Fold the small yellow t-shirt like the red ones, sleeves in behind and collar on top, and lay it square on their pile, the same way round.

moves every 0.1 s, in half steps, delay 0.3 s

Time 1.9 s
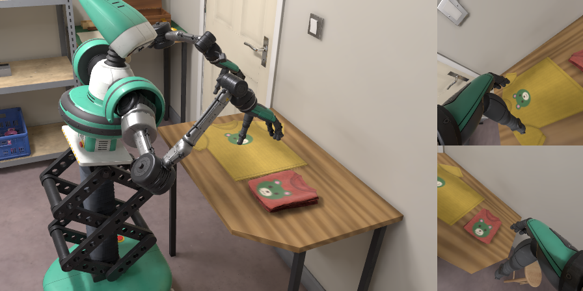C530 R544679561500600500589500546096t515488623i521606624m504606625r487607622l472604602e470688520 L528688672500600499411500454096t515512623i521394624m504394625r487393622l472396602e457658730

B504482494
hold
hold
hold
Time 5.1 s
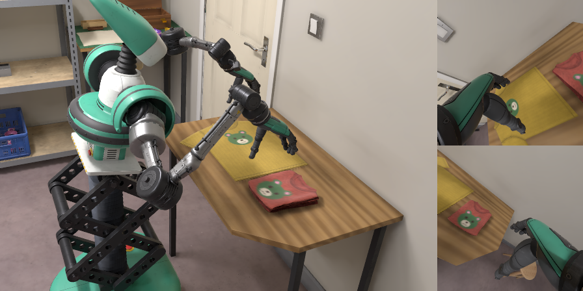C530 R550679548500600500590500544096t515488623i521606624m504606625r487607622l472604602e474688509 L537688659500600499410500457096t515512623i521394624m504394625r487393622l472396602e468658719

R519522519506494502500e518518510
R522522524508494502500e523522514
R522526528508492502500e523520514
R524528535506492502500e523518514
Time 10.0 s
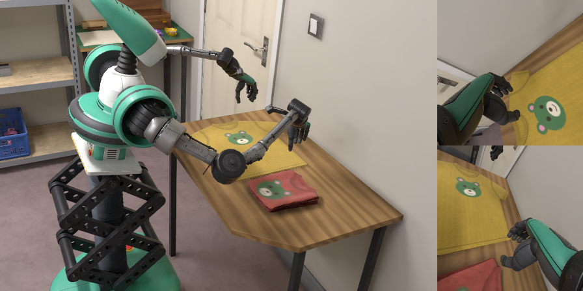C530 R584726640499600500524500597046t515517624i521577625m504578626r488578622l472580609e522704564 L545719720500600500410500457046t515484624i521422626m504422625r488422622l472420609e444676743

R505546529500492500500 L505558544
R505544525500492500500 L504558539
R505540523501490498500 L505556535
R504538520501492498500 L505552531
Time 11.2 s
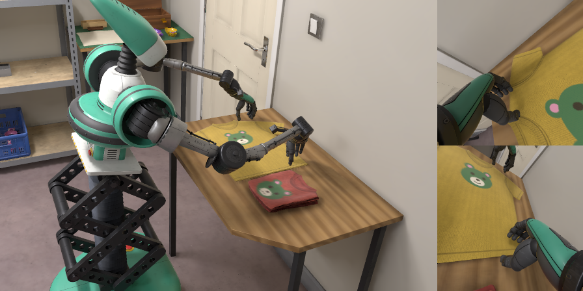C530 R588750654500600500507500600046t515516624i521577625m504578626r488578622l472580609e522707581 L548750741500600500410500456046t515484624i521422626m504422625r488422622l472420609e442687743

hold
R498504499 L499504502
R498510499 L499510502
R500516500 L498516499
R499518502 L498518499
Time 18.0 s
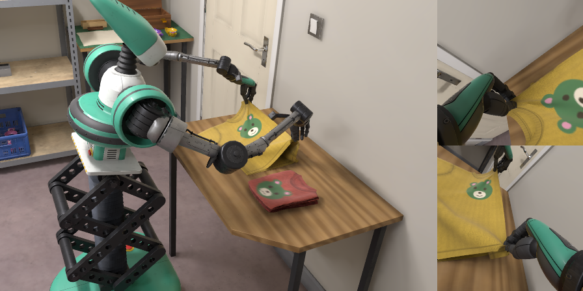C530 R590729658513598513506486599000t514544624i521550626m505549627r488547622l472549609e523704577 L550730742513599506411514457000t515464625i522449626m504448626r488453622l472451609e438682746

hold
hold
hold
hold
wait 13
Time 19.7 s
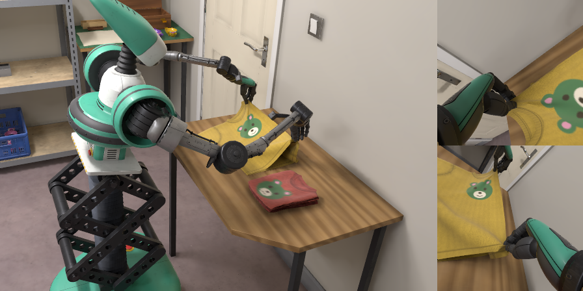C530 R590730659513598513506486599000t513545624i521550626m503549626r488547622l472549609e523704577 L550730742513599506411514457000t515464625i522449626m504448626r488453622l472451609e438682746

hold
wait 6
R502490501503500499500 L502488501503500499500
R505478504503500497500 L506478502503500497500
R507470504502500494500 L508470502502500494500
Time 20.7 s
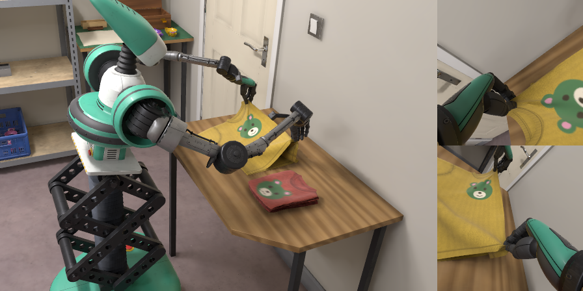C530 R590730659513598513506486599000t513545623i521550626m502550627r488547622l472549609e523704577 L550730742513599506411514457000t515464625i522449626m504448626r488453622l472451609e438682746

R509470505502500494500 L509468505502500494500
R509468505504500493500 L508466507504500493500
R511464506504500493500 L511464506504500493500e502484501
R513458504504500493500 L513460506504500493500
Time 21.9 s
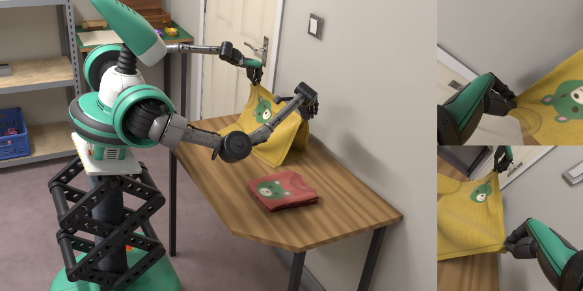C530 R599705663529594521503478597000t513545623i521550626m502550627r488547622l472549609e527695581 L558705746529595514415532458000t515463625i522449626m504448626r488453622l472451609e439676745

R516450509506502489500 L517450507506502489500
R517450507506500489500 L517448507506500489500
R517450507503500490500 L517452507505500491500
R517450507505500491500 L517452507505500491500
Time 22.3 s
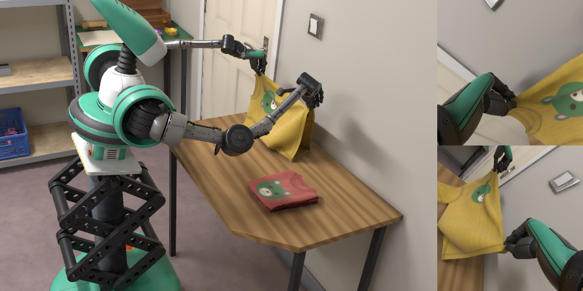C530 R603694665536590524501474596000t513545623i521550626m502550627r488547622l472549609e528690583 L562694748536592517417540460000t515463625i522449626m504448626r488453622l472451609e441673745

R516452509506500489500 L516454509504500489500
R515456507506500489500 L517456507504500489500
R515458507503500490500 L515456507505500491500
R515460507502500492500 L513458506505500491500
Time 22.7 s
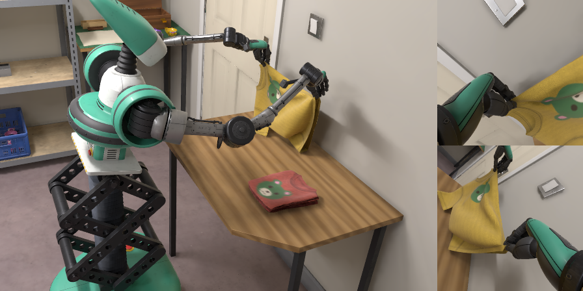C530 R607684666542586527499470595000t513545623i522551626m502550627r488547622l472549609e529685587 L566684750542588520421547462000t515463625i522449626m504448626r488453622l472451609e443671743

R513462506504500493500 L513462506504500493500e508484494
R511466506504502493500 L513468506504500493500
R511468506502502492500 L511470506502500492500
R510470503502500492500 L509472505502500494500
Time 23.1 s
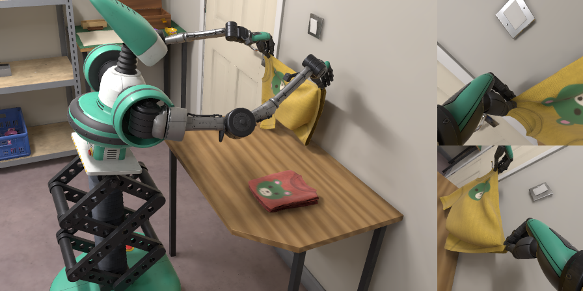C530 R610675668547583530497468595000t513545623i522551626m502550627r488547622l472549609e529679590 L570675752548585523424553463000t515463625i522449626m504448626r488453622l472451609e445668742

R508476502502500494500 L507476504504500495500
R504486501 L504486501
R502496501501500498500 L502494501
hold
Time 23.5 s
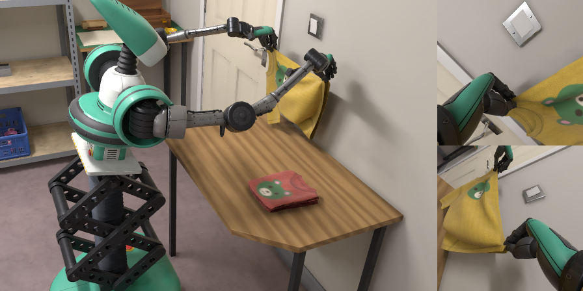C530 R612669669551580531496466594000t513546623i522551626m502550627r488547622l472549609e529675592 L572669753551582525426557464000t515463625i522448626m504448626r488453622l472451609e447667741

hold
R498498499
hold
hold
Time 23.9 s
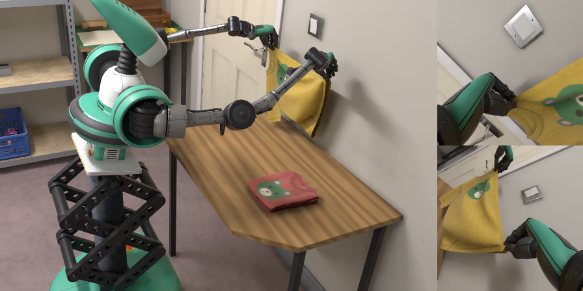C530 R613669669552580531495466594000t513546623i522551626m502550627r488547622l472549609e529674593 L572668753552582525426557465000t515463625i522448626m504448626r488453622l472451609e447666741

hold
hold
hold
hold
hold
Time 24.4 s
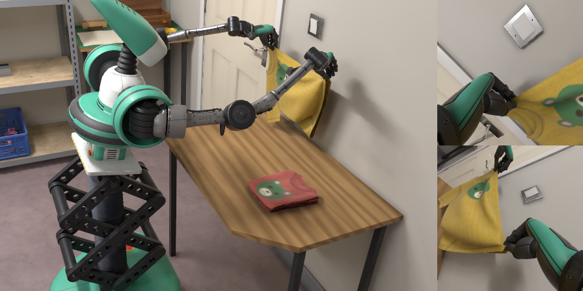C530 R613668669552580531495466594000t513546623i522551626m502550627r488547622l472549609e529674593 L572668753552582525426558465000t515463625i522448626m504448626r488453622l472451609e447666741

hold
hold
R508510501 L504510506
R516520501 L511520510
R518524502 L513526511
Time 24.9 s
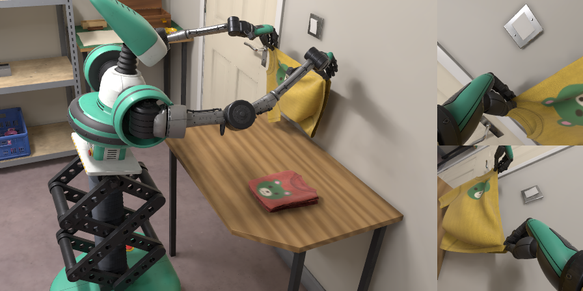C530 R613668669552580531495466594000t513546623i522551626m502550627r488547622l472549609e529674593 L572668753552582525426557465000t515463625i522448626m504448626r488453622l472451609e447666741

R515524500 L510526507
R507522498 L503522503
R499520496 L496518499
R488518492 L485518493
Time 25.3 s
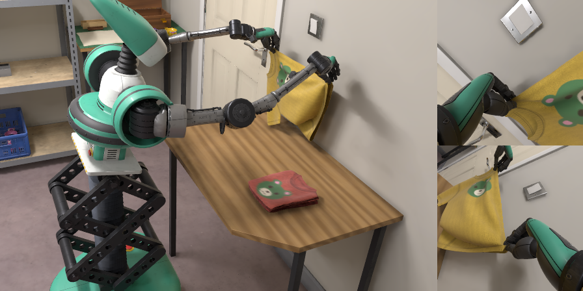C530 R616674670552580531495466594000t513546623i522551626m502550627r488547622l472549609e528674595 L575674755551582525426557465000t515463625i522448626m504448626r488453622l472451609e449669740

R478518489e503538463 L476518488
R468516483 L467516485498500499500
R458516480 L458516480
R454520479501500503500 L455518477
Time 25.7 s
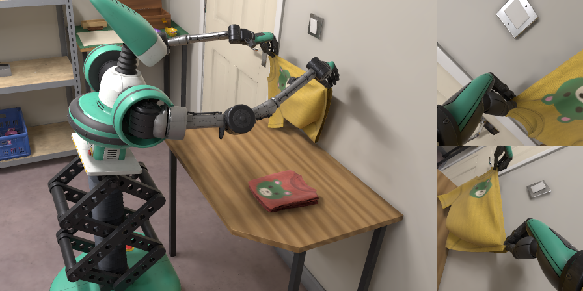C530 R615677669552580531496466594000t513546623i522551626m502550627r488547622l472549609e528678592 L573678755552582525426558465000t515463625i522448626m504448626r488453622l472451609e447670741

R454520479 L455518477e460504519
R458522480 L458522480
R460526481 L460526481
R462526481 L462528481
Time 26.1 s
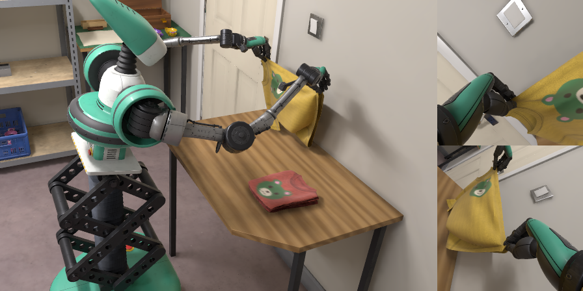C530 R605682664552579531496466594000t513546623i522551626m502550627r488547622l472549609e528691579 L563682750552581525427558464000t515463625i522448626m504448626r488453622l472451609e437673746

R462530479 L462530481
R462532479 L462532481
R462536481 L462532479
R462536481 L460536481
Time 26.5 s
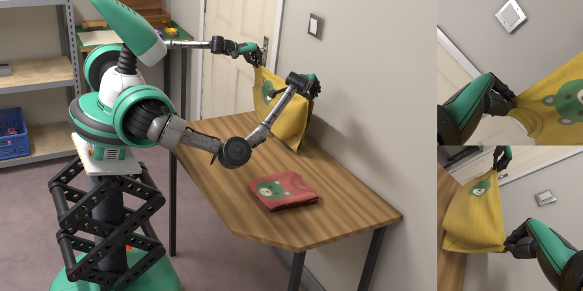C530 R596688660552579531496466594000t513546623i522551626m502550627r488547622l472549609e525699570 L555688746552582525427558464000t515463625i522448626m504448626r488453622l472451609e430676749

R462536481 L460536481
R460538481 L460538481e469504505
R461538479 L460538481
R461538479 L460538481
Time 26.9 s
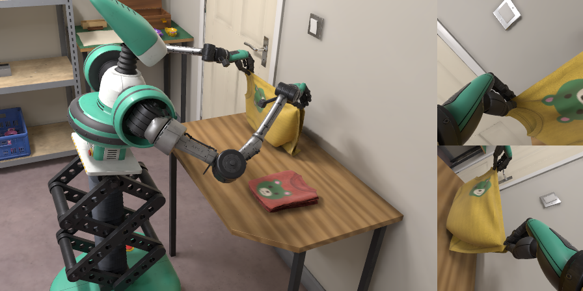C530 R588696656552579531496466594000t513546623i521550626m502550627r488547622l472549609e521706561 L546696742552581526427558464000t515463625i522448626m504448626r488453622l472451609e423679750

R460540481 L459540478
R460540481 L459540478
R461540479 L460538481
R460540481502498501500 L460540481
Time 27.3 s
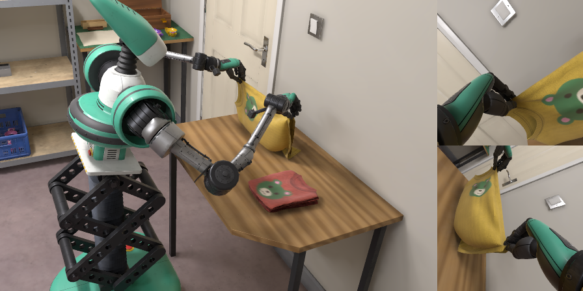C530 R579705651552580531496466594000t513546623i521550626m502550627r488547622l472549609e515710552 L537705738552581526427558464000t515463625i522448626m504448626r488453622l472451609e415681751

R460540481 L460540481
R461540479 L460540481497500501500
R460540481 L460540481
R460540481 L461540479
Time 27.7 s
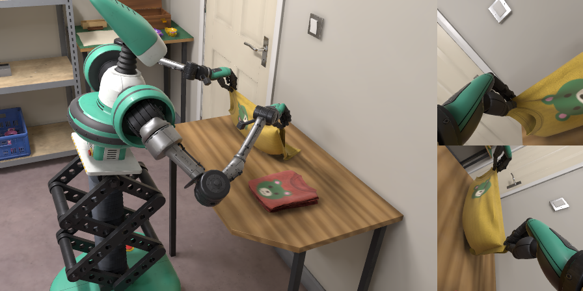C530 R570714647552579532495465594000t513546623i521550626m502550627r488547622l472549609e508713543 L529714733552581526427558465000t515463625i522448626m504448626r488453622l472451609e409683751

R462540481 L461540479
R462540481 L462538481
R462538479 L462536481
R462538479 L462536481
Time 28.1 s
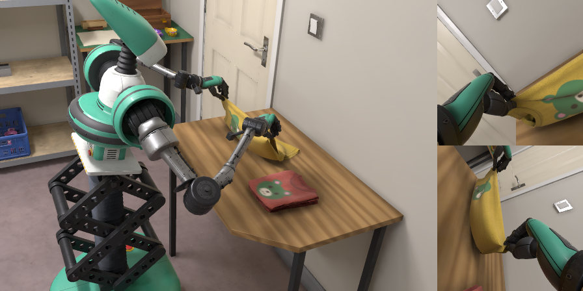C530 R562723643552579532495465594000t513546623i521550626m502550627r488547622l472549609e500713534 L520723729552582525427558464000t515463625i522448626m504448626r488453622l472451609e403685751

R464536482 L462536481
R464536482 L464536482
R464534482 L466536483
R466534483 L465534485
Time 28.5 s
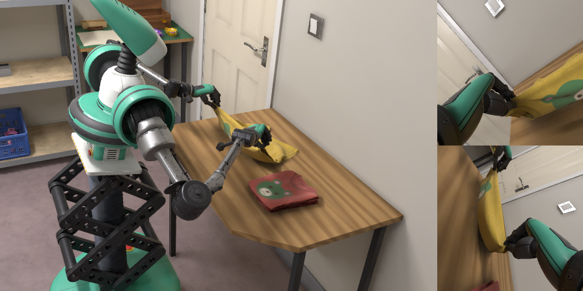C530 R554731639552579532495465594000t513546623i521550626m502550627r488547622l472549609e493712527 L512731725552582525427558464000t515463625i522448626m504448626r488453622l472451609e399686750

R468532483 L466532483
R467530485 L468530483
R467530485499500502500 L467530485
R469528484 L469528486e494500498
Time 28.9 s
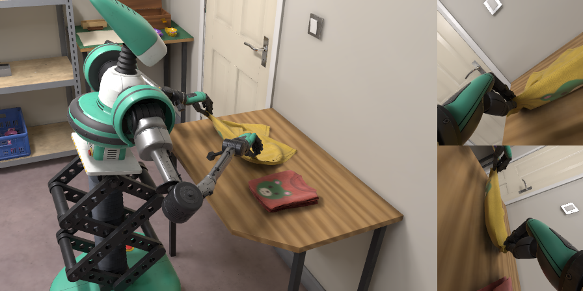C530 R546738635552579532495465594000t513546623i521550626m502551627r488547622l472549609e487709522 L504738721552582525427558464000t515463625i522448626m504448626r488453622l472451609e395687749

R469528484 L471526484
R471526486 L471522484
R473522487 L471522486
R473520487 L473520487
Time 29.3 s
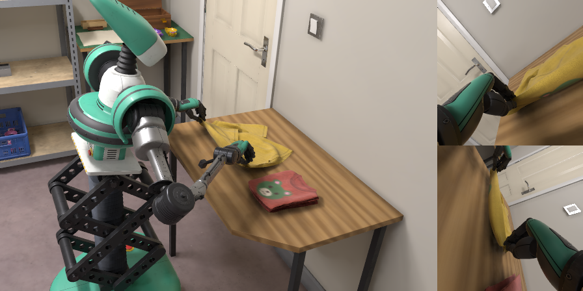C530 R539745632551580532495466594000t513546623i521550626m502551627r488547622l472549609e481708518 L498745718552582526427558464000t515463625i522448626m504448626r488453622l472451609e394688749

R473518487 L475518488
R475516488 L475518488
R476516488 L476516488
R478514489 L478514489
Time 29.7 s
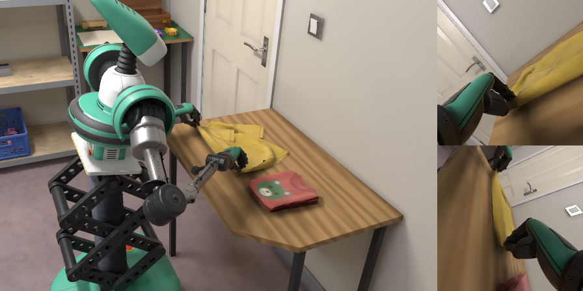C530 R533749629551580532495466594000t513546623i521550626m502551627r488547622l472549609e475708516 L491749715552582526426558464000t515463625i522448626m504448626r488453622l472451609e392689748

R480510489 L480510491
R487506494 L487506494
hold
hold
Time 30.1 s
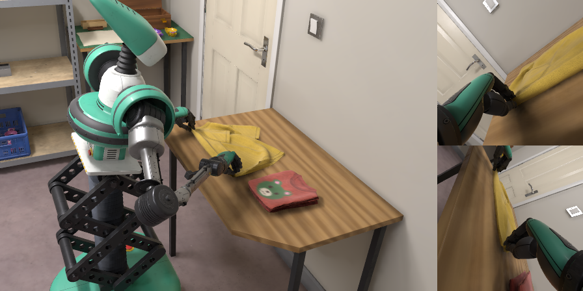C530 R528752627551580532495466594000t513546623i521550626m502551627r488547622l472549609e471707514 L487752713552582526426558464000t515463625i522448626m504448626r488453622l472451609e391689748

hold
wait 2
R502500501 L502500501 B499500500
R506500502 L505500504 B498500500
R510500503 L507500504 B496500500
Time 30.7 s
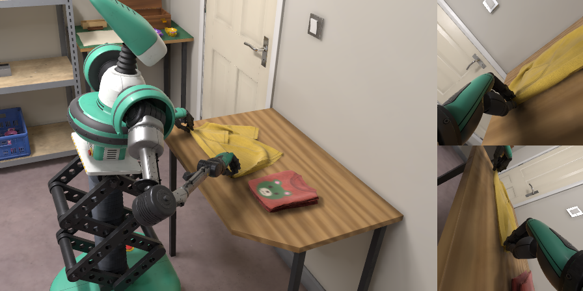C530 R528753627551580532495466594000t513546623i521550626m502551627r488547622l472549609e470707514 L486753713552582526426557464000t515463625i522448626m504448626r488453622l472451609e391690748

R511500506 L511500506 B494500500
R513498506 L513498506 B492500500
R517498507 L517498507 B490500500
R520498509 L520500509 B489500500
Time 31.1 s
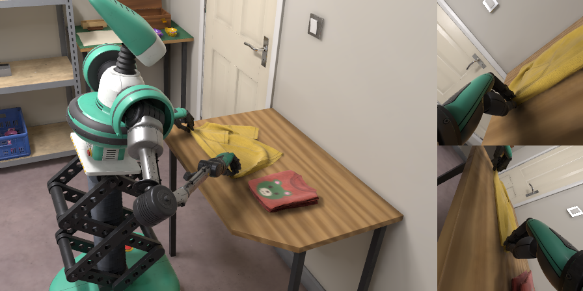C530 R528753627551580531496466594000t513546623i521550626m502551627r488547622l472549609e470707514 L486753713551582526426557464000t515463625i522448626m504448626r488453622l472451609e390690747

R522500511 L522500509 B488500500
R524500512 L524498512 B486500500
R525500512 L525500512 B485500500
R525498512 L525498512 B485500501
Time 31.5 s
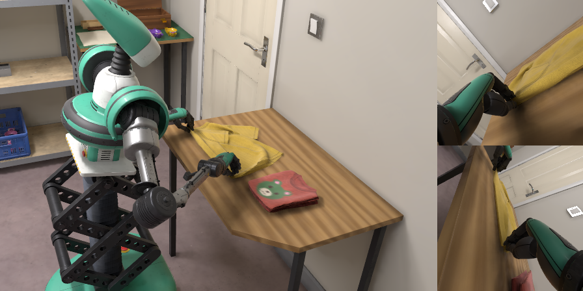C530 R528753627551580531496466594000t513546623i521550626m502551627r488547622l472549609e470709514 L487753713552582525426557464000t515463625i522448626m504448626r488453622l472451609e388691745

R529498514 L527500513 B485500501
R529498514 L529500514 B484500500
R529498514 L529500514e520498504 B484500500
R527498513 L527498513 B484500500
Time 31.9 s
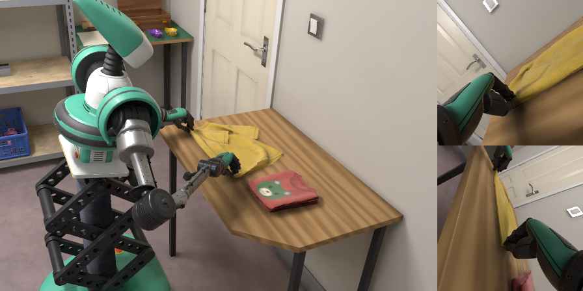C530 R528753627551580532495466594000t513546623i521550626m502551627r488547622l472549609e470711514 L486753713551582526426557464000t515463625i522448626m504448626r488453622l472451609e384692743

R527500513 L529498514 B484500500
R527500513 L527500513 B485500500
R525498512 L525500514 B486500500
R523500512 L523500512 B487500500
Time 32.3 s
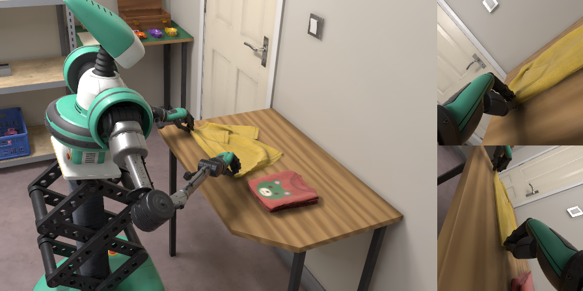C530 R528753627551580532495466594000t513546623i521550626m502551627r488547622l472549609e468712515 L487753713551582525426557464000t515463625i522448626m504448626r488453622l472451609e382692740

R522500511 L520498509 B488500500
R518500508 L518498510 B489500500
R517498507 L517500507 B491500500
R513498506 L513500506 B493500500
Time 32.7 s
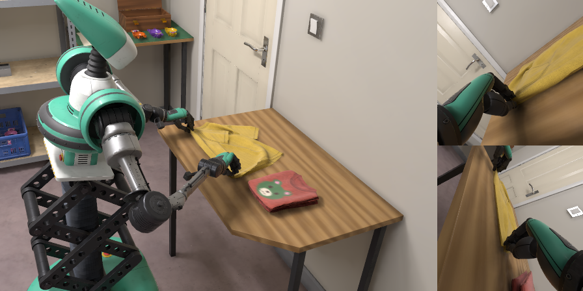C530 R528753627551580532496466594000t513546623i521550626m502551627r488547622l472549609e466714516 L486753713551582525426557464000t515463625i522448626m504448626r488453622l472451609e380693738

R511500506 L511500506 B494500500
R507500504 L507500504 B496500500
hold
R502500501
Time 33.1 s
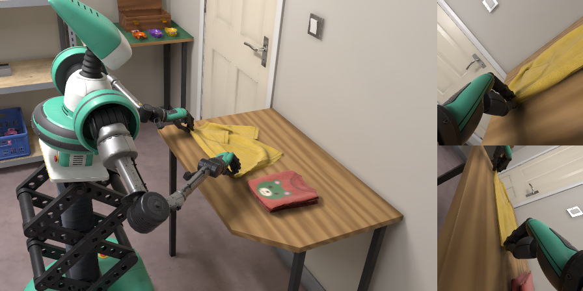C530 R528753627551580532496466594000t513546623i521550626m502551627r488547622l472549609e465715516 L486753713551582525426557464000t515463625i522448626m504448626r488453622l472451609e378694736

hold
hold
R498498499
hold
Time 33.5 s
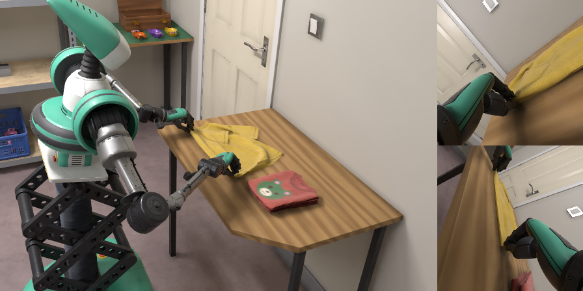C530 R528753627551580532496466594000t513546623i521550626m502551627r488547622l472549609e465715516 L486753713551582525426557464000t515463625i522448626m504448626r488453622l472451609e378694736

hold
Lt507454473i496528485
Rt507531481i498481490m503488492r500503500l500503500 Lt505460479i497523489m500511494r499497500l499497501
R498498499t504507495i499498498m501505498r499511501l498512501 L498498499t502484492i499502498m500497497r499489501l498488502
R497498497t503482501i500518500m501521500r499520501l499523501 Lt500510499i499485500m500482499r499478502l499477501
R497498497t503472502i500522500m502521499r499526501l501523500 L498498499t500519500i499480500m501484499r500478501l501476499
